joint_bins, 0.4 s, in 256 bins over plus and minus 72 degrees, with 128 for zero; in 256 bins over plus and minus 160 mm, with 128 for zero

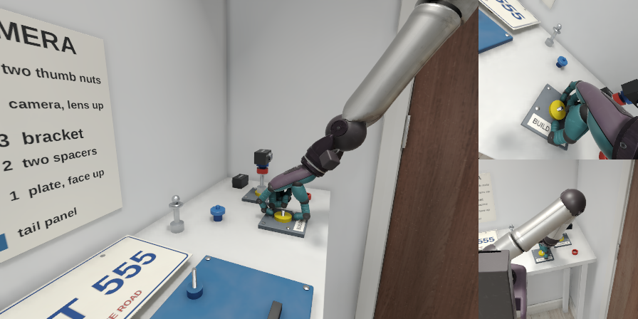R joints 72 60 36 117 -40 -7 -31, 434 -181 7, 0 0 -100, 97 25 0, 29, tips 16 16 107, 16 77 108, 6 44 68, -10 41 60, -21 41 55. Torso joints 772. Base. Camera 241 272 259, 56 -80 -22, -82 -58 1

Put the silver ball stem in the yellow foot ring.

132 123 133 130 128 132 129 77 128 129 128 128 128 128 128 128 131 128 128 130 128 127 130 128 128 128 128
